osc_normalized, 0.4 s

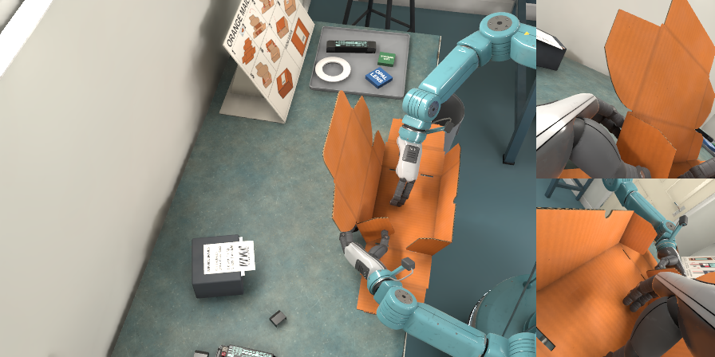R 531 -63 817, 17 2 -99, -1 100 2, 77, tips 14 0 124, 21 92 125, 4 92 125. L 588 96 845, -10 -96 -28, -99 10 0, 53, tips 15 -11 124, 21 -79 126, 4 -79 126. Base. Camera 577 889 2114, 18 -57 -80, -97 -23 -5

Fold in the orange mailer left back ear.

[0.000, 0.000, 0.000, 0.000, 0.000, 0.000, -0.56, 0.000, 0.000, 0.000, 0.000, 0.000, 0.000, 0.000, 0.000, 0.000, -0.022, -0.151, -0.001, 0.003, -0.008, -0.007, 0.10, -0.003, 0.001, -0.002, 0.000, -0.008, 0.000, 0.000, 0.064, -0.001, 0.000, 0.000, 0.000]
